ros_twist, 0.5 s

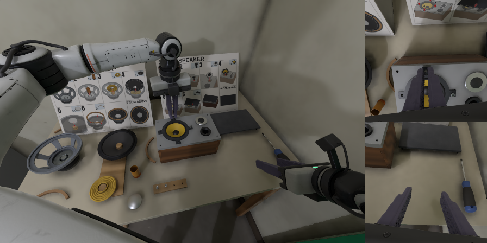R 444 -175 113, 58 26 -77, 41 -91 0, 60. L 536 195 140, 0 0 -100, 59 -81 0, 8. Base. Head 18 46. Camera 147 25 535, 66 22 -72, 31 -95 0

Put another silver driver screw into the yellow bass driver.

right_twist: {linear: {x: 0.000, y: 0.000, z: 0.000}, angular: {x: 0.00, y: 0.00, z: 0.00}}
right_gripper: {position: 0.060}
left_twist: {linear: {x: 0.000, y: 0.001, z: -0.019}, angular: {x: 0.00, y: 0.00, z: 0.00}}
left_gripper: {position: 0.000}
cmd_vel: {linear: {x: 0.000, y: 0.000}, angular: {z: 0.000}}
head: {pan: 0.00, tilt: 0.00}
